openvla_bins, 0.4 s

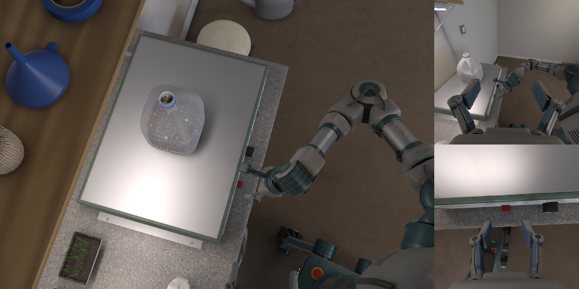R 105 116 1337, -38 15 91, 29 -92 27, 58. L 89 231 880, 16 -85 50, 99 13 -10, 96. Base. Camera 2258, -1 -29 -96

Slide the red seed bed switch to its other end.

122 130 138 128 127 128 117 128 128 128 128 128 128 255 128 128 128
